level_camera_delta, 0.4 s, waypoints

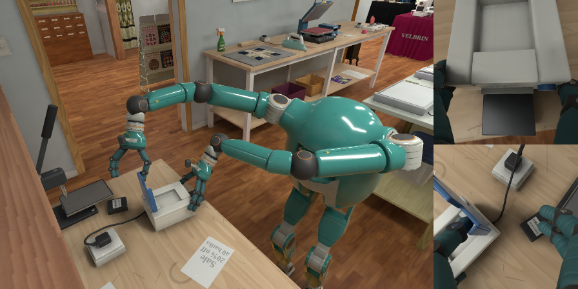R -295 596 721, -11 82 -56, -98 1 20, 84, tips 0 -51 146, 12 50 147, -12 50 147. L -119 719 747, -55 74 -39, -46 12 88, 126, tips 0 73 146, 12 -74 146, -12 -70 147. Camera 1648, 0 55 83, 100 0 0

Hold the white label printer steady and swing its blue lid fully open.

R492501495500500501499t500501500i500500500m500500500 L500500500500500500486t500473506i500524506m500525505
